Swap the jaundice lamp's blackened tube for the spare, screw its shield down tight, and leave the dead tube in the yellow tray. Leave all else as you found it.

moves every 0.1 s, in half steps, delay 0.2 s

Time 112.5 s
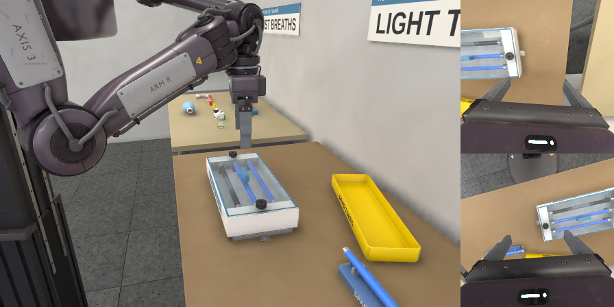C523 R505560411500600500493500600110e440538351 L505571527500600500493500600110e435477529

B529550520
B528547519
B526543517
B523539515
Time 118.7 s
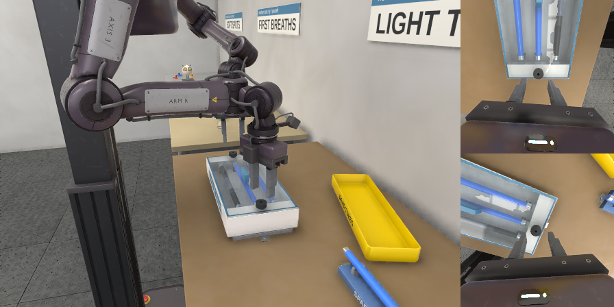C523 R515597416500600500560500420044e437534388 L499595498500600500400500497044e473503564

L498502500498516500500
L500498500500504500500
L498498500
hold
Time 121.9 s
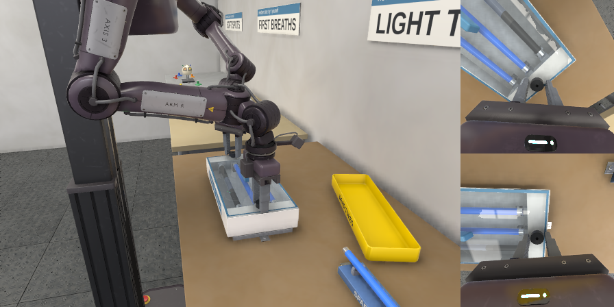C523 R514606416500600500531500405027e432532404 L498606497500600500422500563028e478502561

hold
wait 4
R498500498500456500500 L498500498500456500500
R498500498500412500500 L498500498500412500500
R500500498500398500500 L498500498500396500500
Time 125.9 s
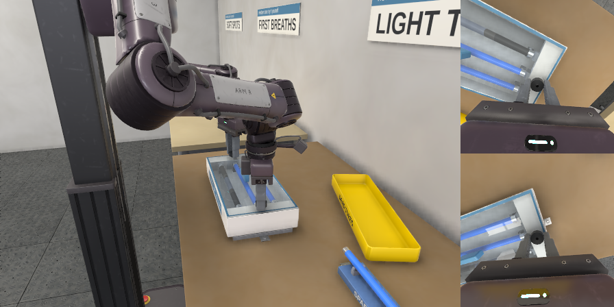C523 R514606416500600500496500400026e472523354 L498606497500600500448500585026e425535530

hold
R502498502
hold
hold
R502498502500500498510 L498500498500500500510
R502498502500500498509
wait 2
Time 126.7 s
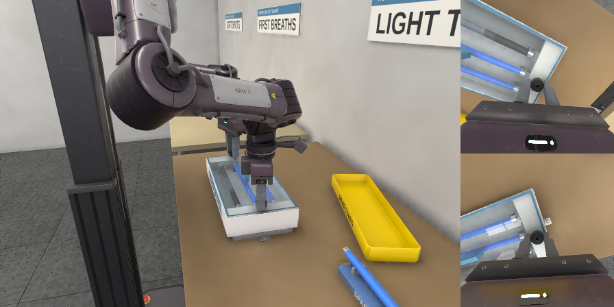C523 R514606416500600500496500400026e472523354 L498606497500600500448500586026e425535529

L498498500
hold
R498498500500526500500 L498498502500526500500
R498498502502570500500e467518520 L498500500500570500500e537492542
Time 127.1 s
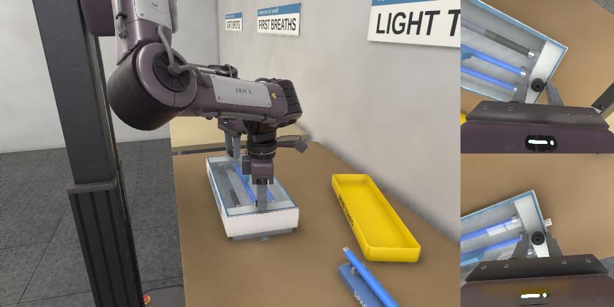C523 R514606416500600500496500400035e472523354 L498606497500600500448500586036e425535529

R498500502502598500500 L500500502500598500500
R498500500500608500500 L499500504500608500500
R498500500500610500500e446528544 L498500502500610500500
R496500501500608500500 L498500502500608500500
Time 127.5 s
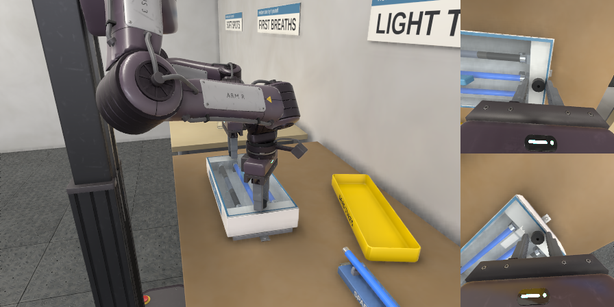C523 R514606416500600501453501412035e466526357 L498606497500600500491500600036e432533537

R496500499500608500500 L498498500500608500500
R498498500500608500500 L498498500500608500500
R498500500500608500500 L498500500500608502500
R498500500500608500500 L498500500500608502500
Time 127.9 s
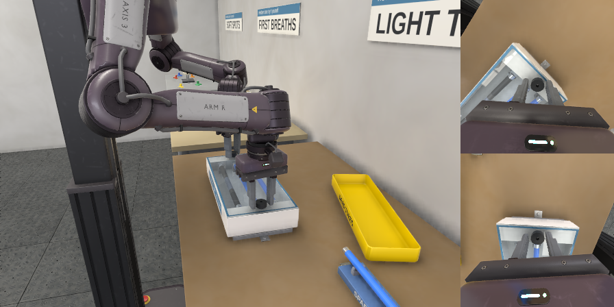C523 R514606416500600501403501476035e453531367 L498606497501600500568499573036e442528548

R498498500500608500500 L498498500500608500500
R498498500500608500500 L500498500500610500500
R498498500500608500500 L500498500500610500500
R498500498500608500500 L498500500500608500500
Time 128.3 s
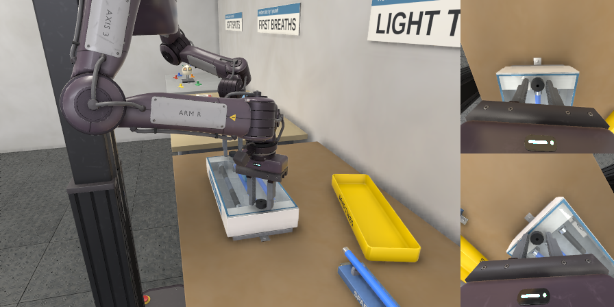C523 R514606416500600501418500557035e441533378 L498606497500600501600500499036e450523554

R498500498500608500500 L498500498500608500500
R500498500500608500500 L498498500500608500500
R500500500500608500500 L498498500500608500500
R498500500500608500500 L498500500500610502500
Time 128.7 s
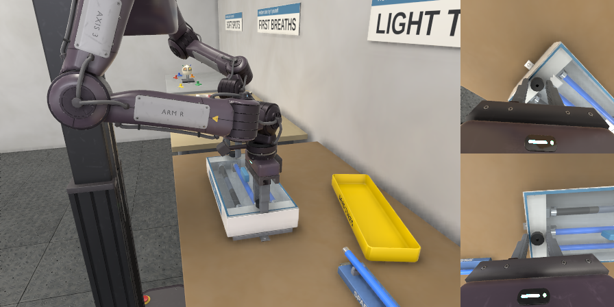C523 R514606416500600501487499599035e434532385 L498606497500600501566500425036e457519557

R498500500500606500500 L500500500500610502500
R498498498498608500500 L500498500500608500500
R498498498498608500500 L498498498500608500500
R498500498500608498500 L498498498500610500500
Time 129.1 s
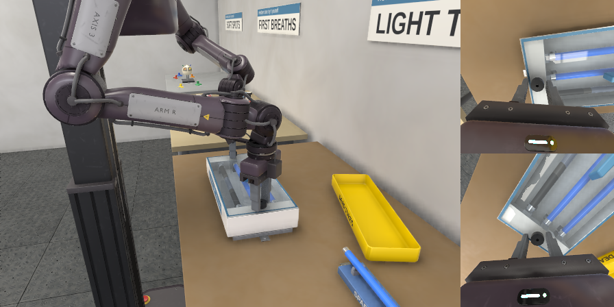C523 R514606416500600501565500576035e430531389 L498606497500600500488500401036e463514560

R500500500500608498500 L498498500500610500500
R498500500500608500500 L498500500500610500500
R498498498500608500500 L498500500500608502500
R498498498500608500500 L498498500500608502500
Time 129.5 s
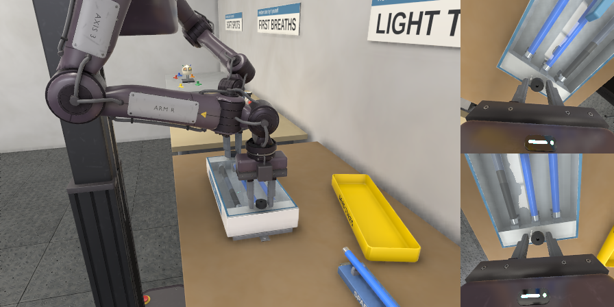C523 R514606416500600501600500503035e429531393 L498606497500600501418501442036e469509561

R498500498500608500500e512504521 L500498498500610500500
R498500500500608502500 L498498498500610500500
R498500500500582500500 L498498498500584500500
R498500500500538500500 L498500500500540500500
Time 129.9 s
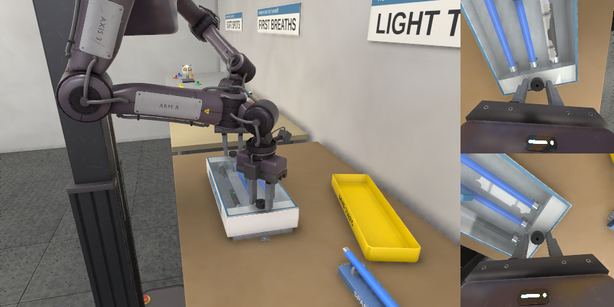C523 R514606416500600501569500428035e431532399 L498606497500600501402500522036e475505561

hold
hold
R498500498498500500465 L498498498500498500464
hold
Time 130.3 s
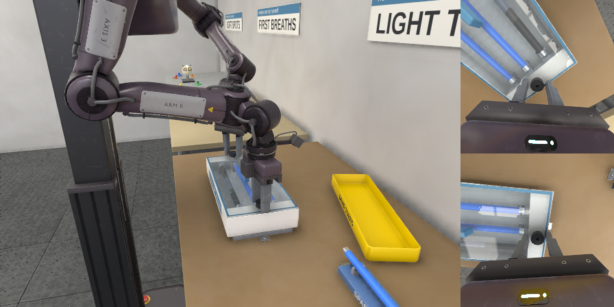C523 R514606416500600501537501407035e432533402 L498606497500600500418500557036e478502561

hold
hold
hold
hold
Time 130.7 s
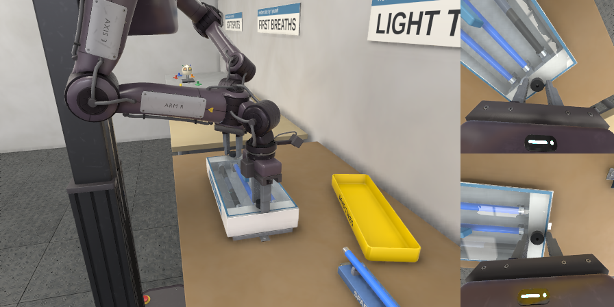C523 R514606416500600500537500407035e432533401 L498606497500600500418500557028e478502561

hold
hold
R498498500502474500500 L498498500500476500500
R498498498502430500500 L498498500500430500500
R498498500500400500500 L498498500500400500500
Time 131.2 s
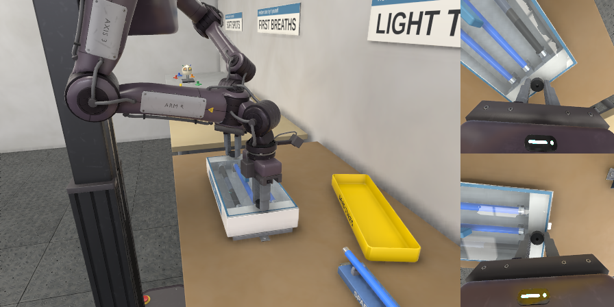C523 R514606416500600500537500407027e432533401 L498606497500600500418500557027e478502561

R498498500500392500500 L498498500500392500500
R498498500500390500500 L498498500500392500500
R498498500500392500500 L498498500500392500500
R498496500500392500500 L498498500500390498500
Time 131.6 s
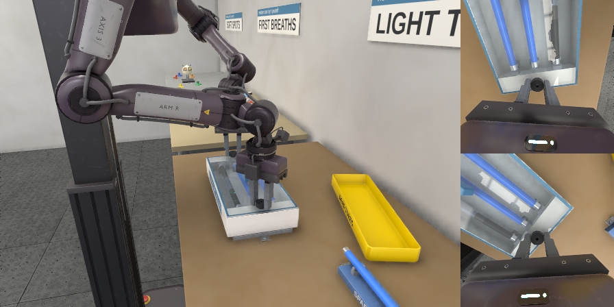C523 R514606416500600500586500450027e431532395 L498606497500600500400500494027e473506561

R498496500500392500500 L498498500500390498500
R498496500500392500500 L498498500500392498500
R498496500500392500500 L498496500500392498500
R498496500500392500500 L498496500500390498500
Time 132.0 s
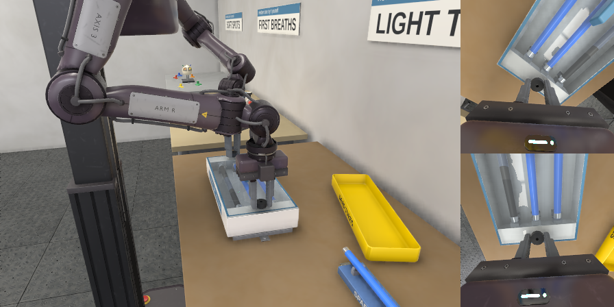C523 R514606416500600500595500531027e430531391 L498606497500600500438500422027e467511561

R496496499500392500500 L498496500500390498500
R496496499500392500500e518504481 L498496500500392498500
R496496499500390500500 L498496500500392498500
R496496499500392500500 L498496500502390500500
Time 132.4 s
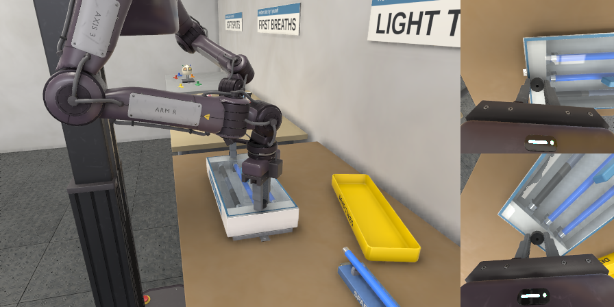C523 R515606416500600500541500591027e431531387 L498606497500600500516500401027e461515560

R496494499500392500500 L498496500502390500500
R496494499500392498500 L498496500500392500500
R496494499500392498500 L498496500500392500500
R496494497500392500500 L498494500502390500500
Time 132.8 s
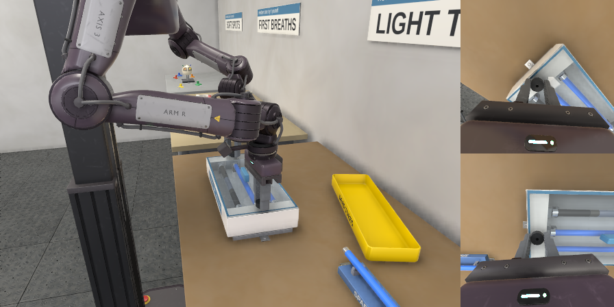C523 R515606416500600500460500592027e436532383 L498606497500600500584500446027e455520557

R498494498498390498500 L498494500502390500500
R498494498498390498500 L498494500500390500500e467526469
R498494498498392498500 L498494500500392500500
R498492498498392498500 L498494500500392500500
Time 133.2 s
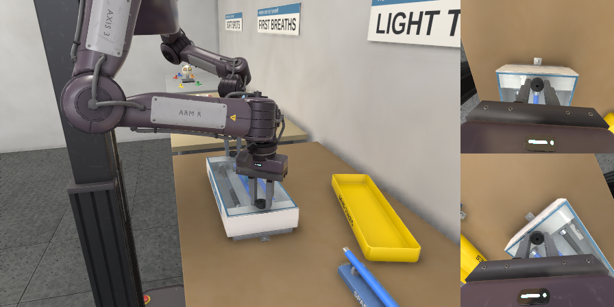C523 R514606416500600501405500531027e444533376 L498606497500600500596500526027e448524553

R500492498500392498500 L498494500500392500500
R500492498500392498500 L498494500500390500500
R500492498500392498500 L498494498500390500500
R500492500501392496500 L498494498500392500500
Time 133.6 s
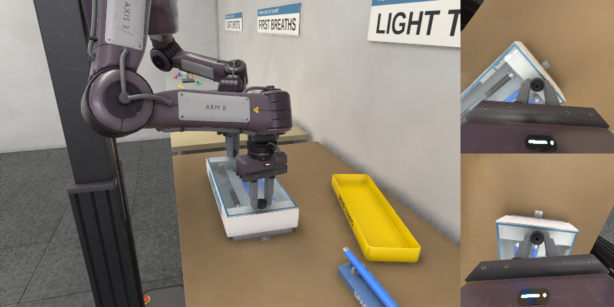C523 R514606416499600500413500450027e457530364 L498606497500600500546500589027e439529546

R500492500501392496500e549474469 L498492498500392500500
R500492500500416498500e534482480 L498494500500416500500
R500492500500460498500 L498494500500460500500
hold
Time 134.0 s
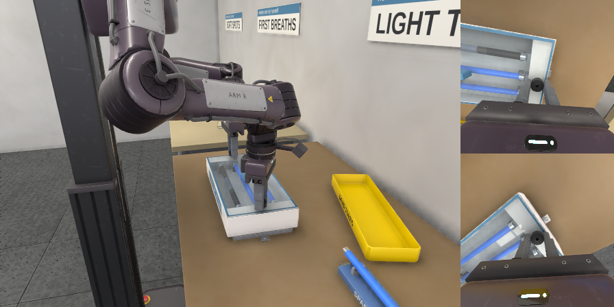C523 R514606416499600500478500402027e469524355 L498606497500600500464500593027e430534535

hold
R500492500500502498510 L498494500500502500510
R500492500500502498509 L498494500500502500509
hold
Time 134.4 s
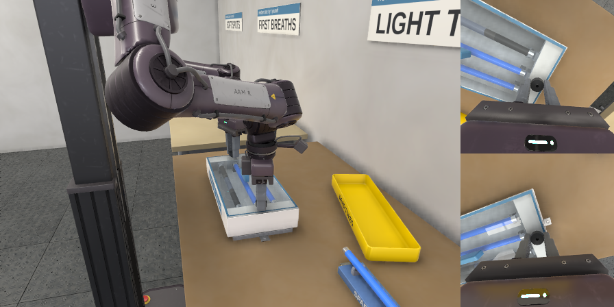C523 R514606416499600500497500400027e471523354 L498606497500600500448500585027e428534533

hold
hold
hold
R500500502500508500500 L496502499500508500500
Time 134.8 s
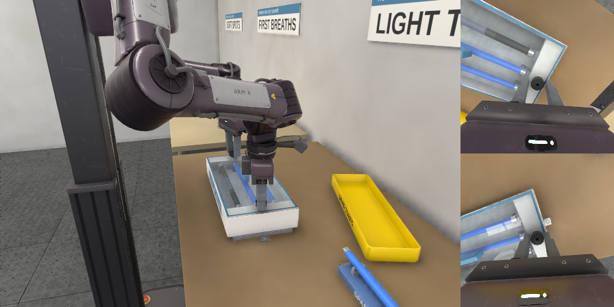C523 R514606416500600500496500400036e471523354 L499605497500600500448500586036e428534532

R500500502502548500500 L498500500500546500500
R498500502502588500500 L498500502500588500500
R498498502500606500500e451526533 L498500502500606500500
R498498502500610500500 L498500502500608500500
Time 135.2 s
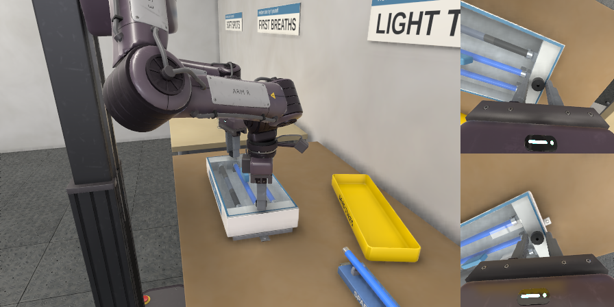C523 R514606416500600501471501404036e467525356 L499605497500600500471500596036e432533537

R496500499500608500500 L498500502500608500500
R498500500500608500500e444526554 L496498501500608500500
R498500500500610500500 L498498500500608500500
R496500499500610502500 L498500500500608500500
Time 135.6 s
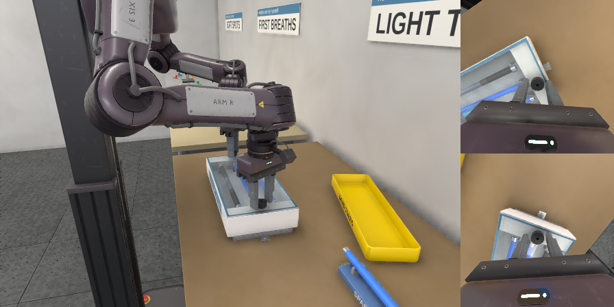C523 R514606416500600501415501447036e458529363 L499606497500600500542500591036e440529546

R498498500500608502500 L498500500500610500500
R498498500498608500500 L498498500500610500500
R498500500498608500500 L500498500500608500500
R498500498500606500500 L498500500500608500500
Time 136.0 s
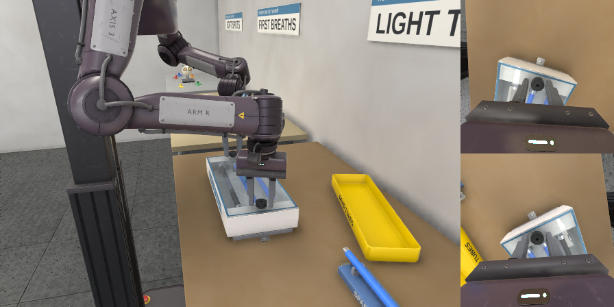C523 R514606416500600501404499529036e445533376 L498606497500600500596500529036e448524553

R498498498500606498500 L498500500500610500500
R498498500500608500500 L498498500500610500500
R498500500500608500500 L498498500500608500500
R500500500500608500500 L498500500500608500500
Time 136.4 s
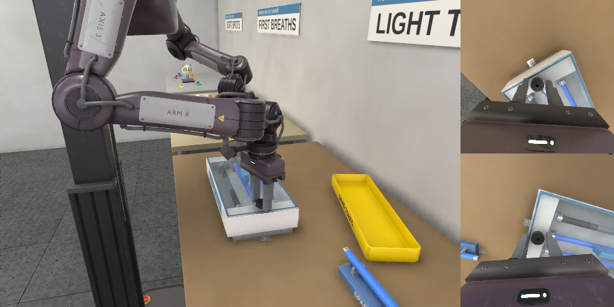C523 R514606416500600500457500590036e436532383 L498606497500600500586500449036e455520557

R500500500500608500500 L500500500500608500500
R498500500500608500500 L498498500500610500500
R498498498498608500500 L498498500500610500500
R498498498498608498500 L498498498500608500500
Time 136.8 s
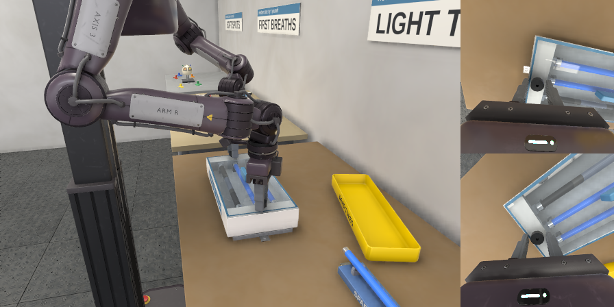C523 R514606416500600501538499592036e431532388 L498606497500600500520500402036e461515559

R498500500500608498500 L498500498500608500500
R498500500500608500500 L498500500500610500500
R498500500500608500500 L498498500500610500500
R500498498500608500500 L500498500500608500500
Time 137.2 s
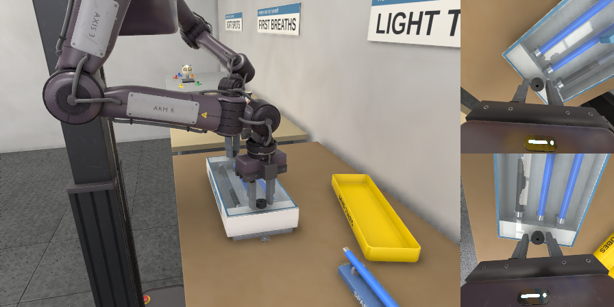C523 R514606416500600501594499533036e429531391 L498606497500600500441500420036e467511561

R500498498500608500500 L498498498500608500500
R498500500500608500500e508504520 L498500498500610500500
R496500499500608500500 L498500498500610500500
R498500498500600500500 L498498500500602500500
